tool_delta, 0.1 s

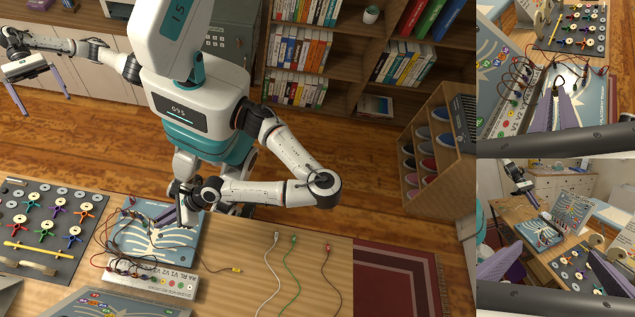R -630 793 711, 50 44 -74, -83 0 -56, 128. L -236 957 357, -71 69 -12, -17 0 99, 11. Base. Camera 1145, 2 84 53, 100 -2 0

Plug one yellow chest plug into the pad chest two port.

R500500500500500500500 L493516549500501500489 B500500500
